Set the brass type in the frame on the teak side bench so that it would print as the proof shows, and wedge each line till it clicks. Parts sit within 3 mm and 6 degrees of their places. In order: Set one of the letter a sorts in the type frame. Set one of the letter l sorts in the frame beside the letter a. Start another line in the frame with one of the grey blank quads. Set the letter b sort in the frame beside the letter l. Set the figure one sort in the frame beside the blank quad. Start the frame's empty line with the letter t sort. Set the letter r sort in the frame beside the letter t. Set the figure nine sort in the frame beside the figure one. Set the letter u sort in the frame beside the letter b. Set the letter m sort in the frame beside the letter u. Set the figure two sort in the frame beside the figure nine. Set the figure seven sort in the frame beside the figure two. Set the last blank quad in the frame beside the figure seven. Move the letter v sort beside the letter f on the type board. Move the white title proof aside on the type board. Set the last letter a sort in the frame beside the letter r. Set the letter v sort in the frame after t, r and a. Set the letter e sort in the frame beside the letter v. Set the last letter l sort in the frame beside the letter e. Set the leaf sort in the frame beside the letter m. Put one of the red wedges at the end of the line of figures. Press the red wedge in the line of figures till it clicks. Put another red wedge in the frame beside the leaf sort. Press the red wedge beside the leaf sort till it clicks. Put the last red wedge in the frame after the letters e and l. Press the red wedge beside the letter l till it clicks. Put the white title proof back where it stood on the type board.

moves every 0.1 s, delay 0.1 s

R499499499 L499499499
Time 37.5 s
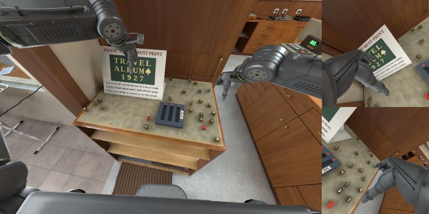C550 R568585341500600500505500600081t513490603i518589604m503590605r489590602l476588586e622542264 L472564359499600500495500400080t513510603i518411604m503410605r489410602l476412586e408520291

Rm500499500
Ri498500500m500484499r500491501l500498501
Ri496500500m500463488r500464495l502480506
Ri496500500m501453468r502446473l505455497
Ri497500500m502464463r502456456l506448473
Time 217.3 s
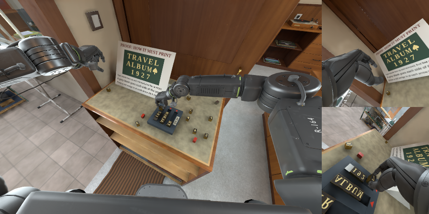C550 R502620347500600500411500546009t513524604i514553606m506538553r492535547l482535543e585554301 L441561354503588547496547412019t512483605i512439606m505463562r492466555l482467550e379540265

Rt503514496r499501499
R500500499500501499500
R500506500498504495500
R499512500496506492500
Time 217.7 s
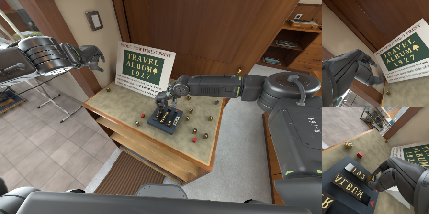C550 R502621347501600500412501548009t514524604i514553606m506538553r491536547l482535543e584554302 L441561354503588547496547412019t512483605i512439606m505463562r492466555l482467550e379540265

R499514500496506492500
R499511500498504495500
R499507500500502499500
R500504500502500503500
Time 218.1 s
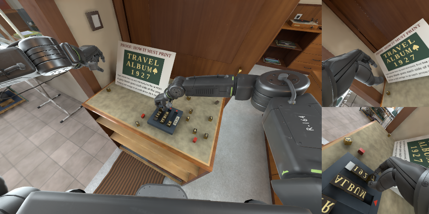C550 R502625347508600496415509552009t514524604i514553606m506538553r491536547l482535543e580554303 L441561354503588547496547412019t512483605i512439606m505463562r492466555l482467550e380540265

R501504499504500507500
R503505497505500509500
R502505495504500507500
R500505494
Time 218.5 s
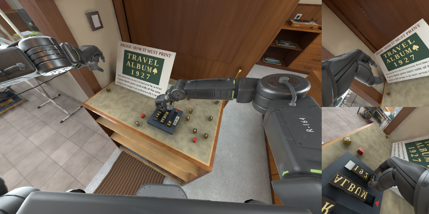C550 R502626347500600500415500552009t514524604i514553606m506538553r491536547l482535543e583557302 L441561354503588547496547412019t512483605i512439606m505463562r492466555l482467550e379540265

R500503495
R500501496
hold
hold
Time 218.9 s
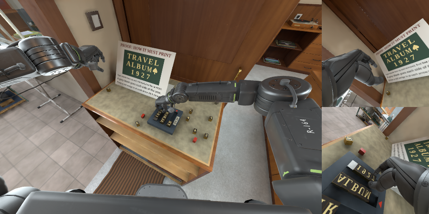C550 R502627346499600501415499552009t513524604i514553606m506538553r491536547l482535543e584557301 L441561354503588547496547412019t512483605i512439606m505463562r492466555l482467550e379540265

hold
Rt501507498i500492498
Rt501500500i500499500
Rt500499500i500501500
